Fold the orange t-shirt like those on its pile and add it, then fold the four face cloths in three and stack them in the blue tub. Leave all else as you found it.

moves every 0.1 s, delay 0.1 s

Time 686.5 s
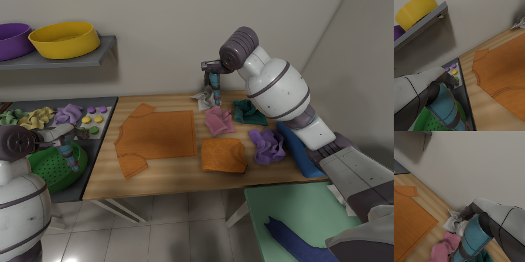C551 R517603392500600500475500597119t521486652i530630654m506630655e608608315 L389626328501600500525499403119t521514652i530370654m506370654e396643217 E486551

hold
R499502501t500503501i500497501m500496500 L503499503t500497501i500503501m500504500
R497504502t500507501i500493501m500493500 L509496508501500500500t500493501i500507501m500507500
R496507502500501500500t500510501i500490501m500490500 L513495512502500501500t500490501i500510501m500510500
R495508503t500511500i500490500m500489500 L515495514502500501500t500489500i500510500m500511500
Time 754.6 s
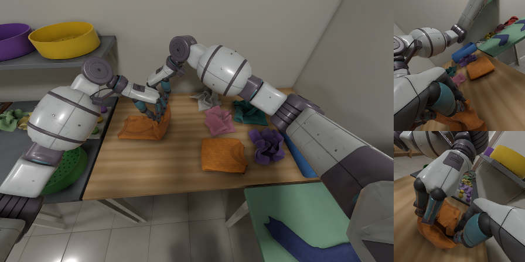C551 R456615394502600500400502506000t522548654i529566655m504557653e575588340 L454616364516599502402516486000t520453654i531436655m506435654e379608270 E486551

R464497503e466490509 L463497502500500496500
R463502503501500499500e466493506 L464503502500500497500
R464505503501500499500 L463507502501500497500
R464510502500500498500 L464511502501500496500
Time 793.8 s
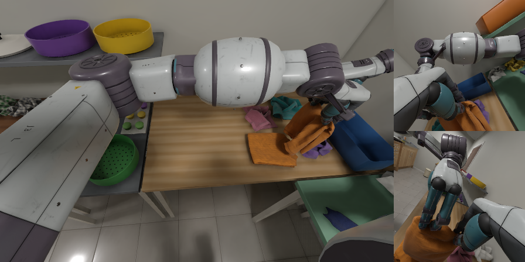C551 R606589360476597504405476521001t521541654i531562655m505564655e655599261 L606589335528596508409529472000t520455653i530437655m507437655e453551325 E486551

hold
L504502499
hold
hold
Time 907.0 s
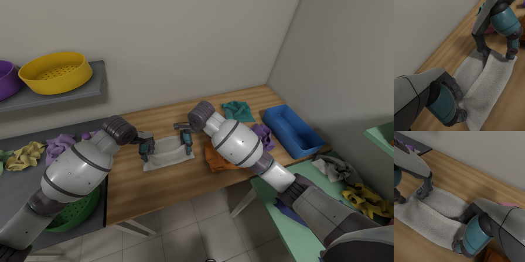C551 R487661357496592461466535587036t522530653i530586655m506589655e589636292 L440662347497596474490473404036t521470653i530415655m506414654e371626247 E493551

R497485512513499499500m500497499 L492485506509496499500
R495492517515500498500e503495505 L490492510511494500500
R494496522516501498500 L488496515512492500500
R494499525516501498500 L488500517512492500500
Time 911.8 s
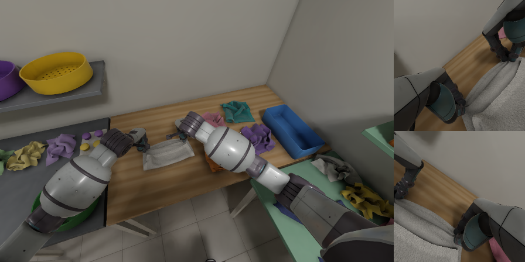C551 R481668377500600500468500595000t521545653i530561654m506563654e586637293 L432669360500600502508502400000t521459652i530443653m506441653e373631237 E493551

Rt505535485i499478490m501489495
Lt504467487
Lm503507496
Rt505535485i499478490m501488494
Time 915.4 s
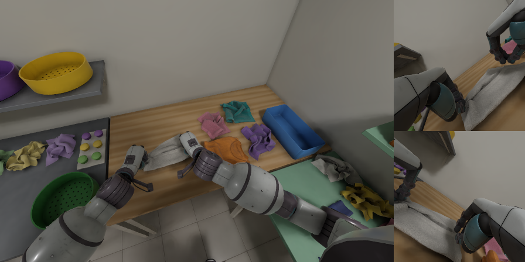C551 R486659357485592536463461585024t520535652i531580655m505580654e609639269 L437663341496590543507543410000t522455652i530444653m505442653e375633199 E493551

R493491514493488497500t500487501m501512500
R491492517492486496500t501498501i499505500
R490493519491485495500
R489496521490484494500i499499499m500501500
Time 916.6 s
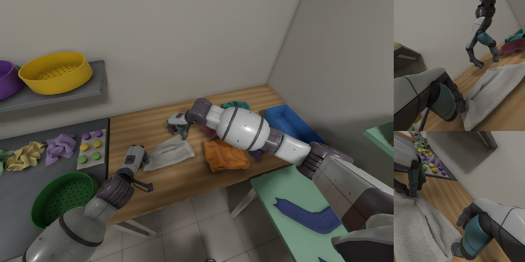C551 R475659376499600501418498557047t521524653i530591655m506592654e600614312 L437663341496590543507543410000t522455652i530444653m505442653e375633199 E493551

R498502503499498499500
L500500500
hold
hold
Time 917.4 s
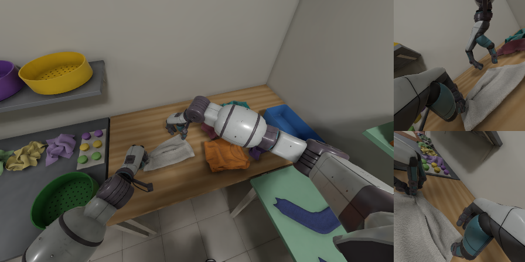C551 R475661376500600500417500556046t521524653i530591655m506592654e599614313 L437663341496590543507543410000t522455652i530444653m505442653e375633199 E493551

R502513499
R502514498
R501513498
R501510499
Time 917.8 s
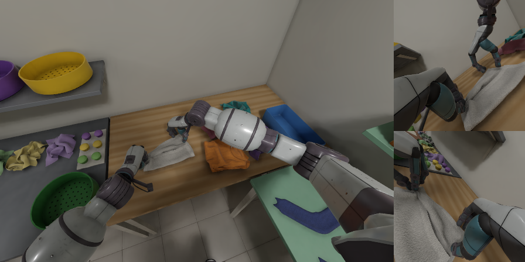C551 R476666376500600500417500556046t521524653i530591655m506592654e600616311 L437663341496590543507543410000t522455652i530444653m505442653e375633199 E493551

R501508499
R501505500
hold
Ri499500500m500499500
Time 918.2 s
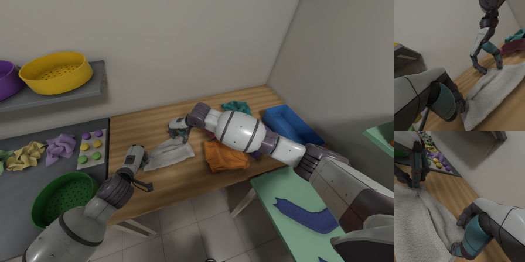C551 R476668376499600500417499556046t521524653i530591655m506592654e600616310 L437663341496590543507543410000t522455652i530444653m505442653e375633199 E493551

Rt500501500
Ri500499500m500498500
Rt500504500i500495500m500495500
hold
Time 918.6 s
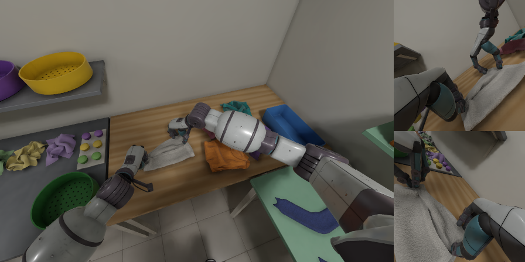C551 R476668376500600500417499556044t521525653i530590655m506590654e600616310 L437663341496590543507543410000t522455652i530444653m505442653e375633199 E493551

Rt500504500i500495500m500495500
Rt500504500i500495500m500495500
Rt500504500i500495500
Rt500504500i500495500m500496500
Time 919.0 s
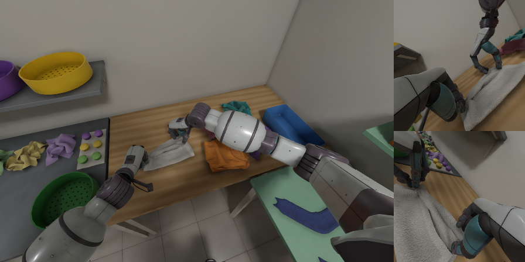C551 R476668376500600500417499556035t521528653i530584655m506583654e600616310 L437663341496590543507543410000t522455652i530444653m505442653e375633199 E493551

Rt500505500i500495500m500496500
Rt500505500i500495500m500496500
Rt500505500i500495500m500496500
Rt500505500i500494500m500496500
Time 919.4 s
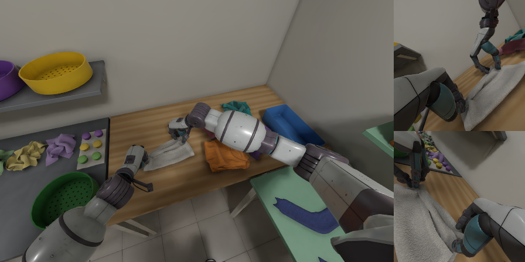C551 R476668376500600500417500556026t521532653i530579655m506579654e600616310 L437663341496590543507543410000t522455652i530444653m505442653e375633199 E493551

Rt500505500i500494500m500496500
Rt500506500i500494500m500496501
Rt500506500i500494500m500496501
Rt500506500i500493500m500495500
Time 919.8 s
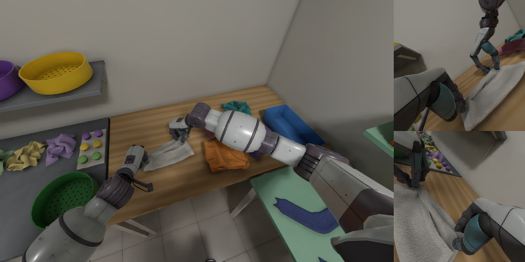C551 R476668376500600500417499556015t521537654i530572655m506574655e600616310 L437663341496590543507543410000t522455652i530444653m505442653e375633199 E493551

Rt500507500i500493500m500494500
Rt500507499i500492499m500494499
Rt500503499i500491498m500494499
Ri500494499m500493499
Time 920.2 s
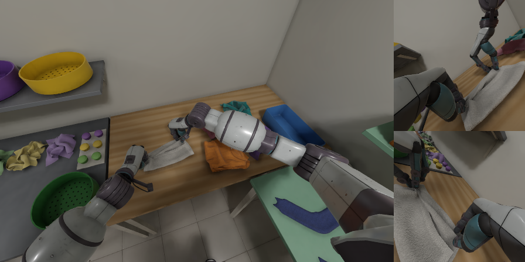C551 R476668376500600500417499556009t521539654i530566656m506569655e600616310 L437663341496590543507543410000t522455652i530444653m505442653e375633199 E493551

Rt501511498i500493498m500497499
Rt502524493i499486494m501494496
Rt504536487i498478490m501491495
Rt504538484i498475488m501490495
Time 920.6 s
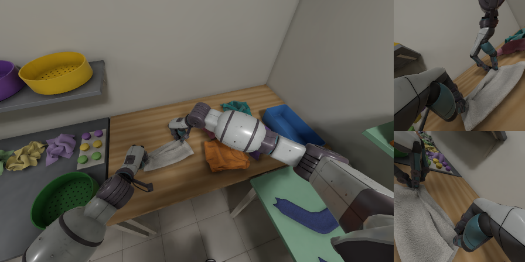C551 R476668376500600500417500556002t522543654i531565655m506565653e600616310 L437663341496590543507543410000t522455652i530444653m505442653e375633199 E493551

hold
Rm500491495
Ri497474488
Rm500490495
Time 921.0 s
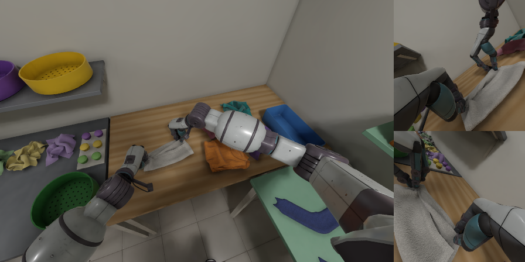C551 R476668376500600500417500556000t522544653i531565655m505564653e600616310 L437663341496590543507543410000t522455652i530444653m505442653e375633199 E493551

Rt504537484
Ri497474488
Rm502491496
hold
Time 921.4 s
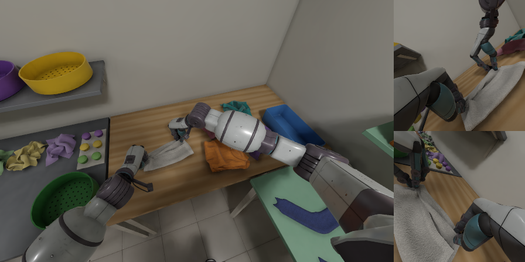C551 R476668376500600500417499556000t522543654i531564655m505563653e600616310 L437663341496590543507543410000t522455652i530444653m505442653e375633199 E493551

Rt504538484i497473488
hold
hold
Rt504539483m500491495
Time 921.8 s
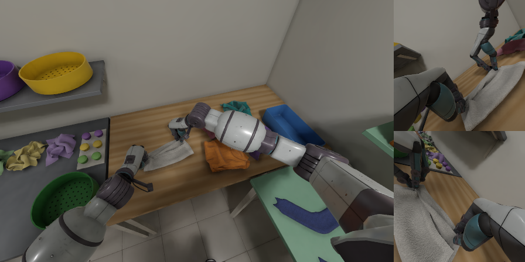C551 R476668376500600500417499556000t522543654i530563655m506563653e600616310 L437663341496590543507543410000t522455652i530444653m505442653e375633199 E493551

hold
hold
hold
R501499499500502500500 L499499502499500500500
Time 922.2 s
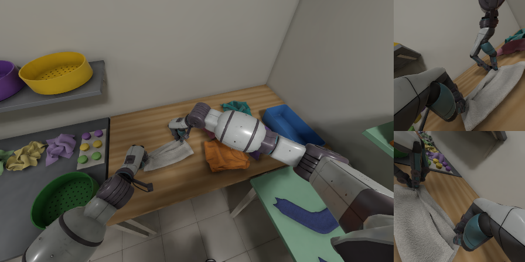C551 R476668376500600500417499556000t522543654i530563655m505562653e600616310 L437663341496590543507543410000t522455652i530444653m505442653e375633199 E493551

R502493497501503501500 L499497504497501500500
R503487495502505503500 L498495506496501500500
R504484493503506503500 L498494507495501500500
R505484489503508504500 L499495505494501499500
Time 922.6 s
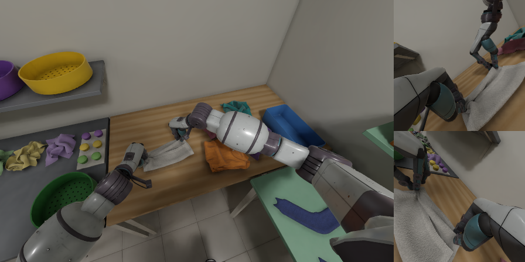C551 R477663374497600503421496561000t521543654i530563655m505562653e603617307 L437661343497592539506539408000t522455652i530444653m505442653e372631204 E493551

R506485486504510505500 L499495503494502499500e488491517
R509489480505512505500 L500497501495502500500e488490514
R511492475506514505500 L500498499495502500500
R511496475506514505500 L500499498495502500500
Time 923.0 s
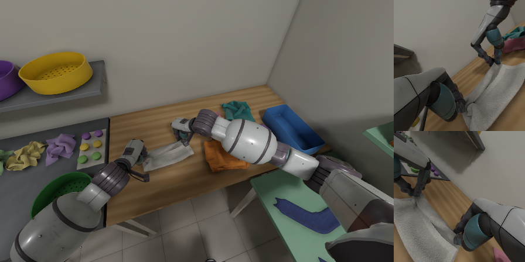C551 R480658367490599511434485573000t520543654i530563655m505562653e608623297 L437660343499595531504531405000t522455652i530444653m505442653e368628210 E493551

R510502476505513504500m502491495e509518469 L501502497496501500500
R508506480504510503500t506539484 L501504497497500500500
R507509483504508502500 L501506496497500499500
R505510487503507501500 L501506496497500500500
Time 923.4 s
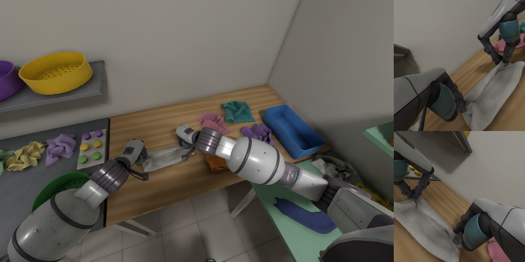C551 R484659358487597519447477582000t520544654i530563655m506563654e612629285 L437661342499596526503526404000t522455652i530444653m506442653e366627212 E493551

R503509490502506500500 L501506497498500500500
R502506495501503500500m501489494 L501503498
R501503498
hold
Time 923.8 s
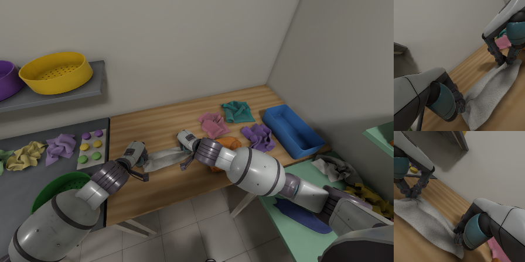C551 R485661356487597521451475584000t520544654i530563655m506564654e612632280 L437663341499597525503525403000t522455652i530444653m506442653e367627211 E493551

hold
Lt503471488
Rt505528489i498484493m500496496 Lt502479492i499509495m501502497
Rt503508496i499503498m500508499 Lt500496499i500490502m500488500
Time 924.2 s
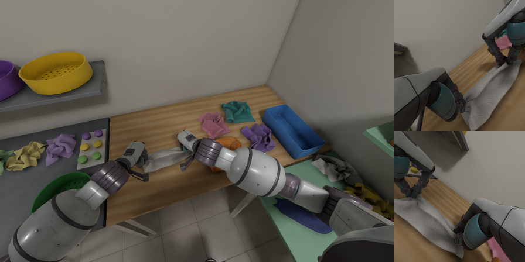C551 R485662356488597521451475584000t519544654i530564655m506564654e612632280 L437663341499597525503525403000t522455652i530443653m506441653e367627211 E493551

Rt502493499i500515499m500514500 Lt499509501i501479502m500483501
Rt503489500i501516499m501515501 Lt500512502i500480502m500484501
Rt502488501i501515499m501512501 Li500484500m500486501
Rt500494501i500506500m500505500 Lt500504501m500493501
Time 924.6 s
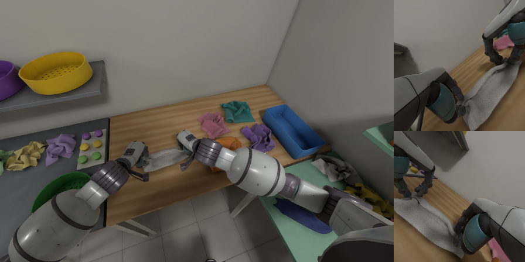C551 R485662356488597521451475584024t522536653i530580654m506581655e612632280 L437663341499597525503525403022t521464653i530422655m506422654e367627211 E493551

Rt500499500i500501500m499500500 Lt500501500i500498500
Rt500501500i500498501m500498500
Rt500506499i500501500m500499500
Rt500509498i500499499m500499499
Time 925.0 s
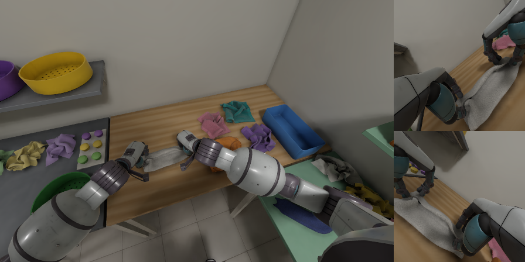C551 R485662356488597521451475584025t521536653i530581655m506581654e612632280 L437663341499597525503525403025t521465653i530420655m506419655e367627211 E493551

Rt501512498i500496499m500498499
Rt501508498i500496499
hold
Rt500500501m500499500
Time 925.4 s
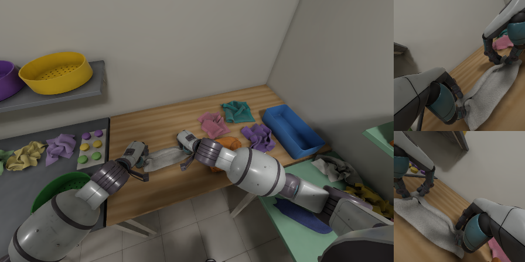C551 R485662356488597521451475584011t522547651i530578653m506579654e612632280 L437663341499597525503525403025t521465653i530420655m506419655e367627211 E493551

R500501501497501499500t499497501i500502500 L500501502497500500500
R499502503495501497500t499496502i500503501m500500501 L500502503494499500500
R498502504493502496500i500502501 L499502504492499500500
R499503504492502495500t500497501i500501501 L499503504490499499500
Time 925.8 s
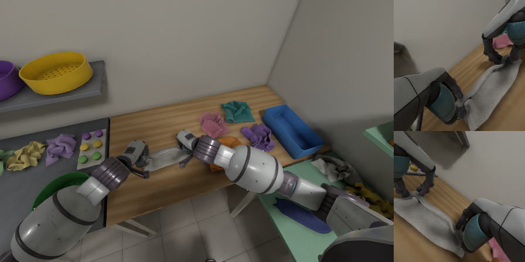C551 R485663356491598515452482586016t522543652i530581654m506579654e609632283 L437663341499598518504518402025t521465653i530420655m506419655e367627216 E493551

R499503503490502494500t500499500 L500503503488499499500
R499503502489502494500m500499500 L501502502487498499500
R500502498488503494500 L502501499487498500500
R501501493489503494500t500499500 L503502495488499500500
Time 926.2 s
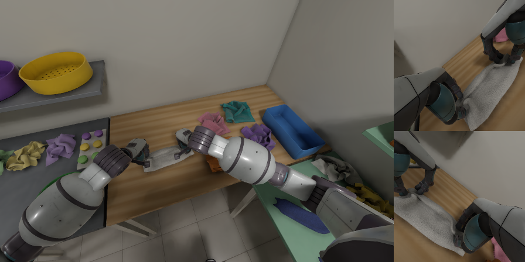C551 R485664356500600500454499589017t522542653i530581654m506579655e603631290 L438665341500600500506500400025t521465653i530420655m506419655e368628225 E493551

R504501485489504494500e491499510 L506501487488499499500
R505501478490504495500e495500505 L508501480488498499500
R506500474492502496500 L509500476491499500500
R507500473495501498500 L510500475495500500500
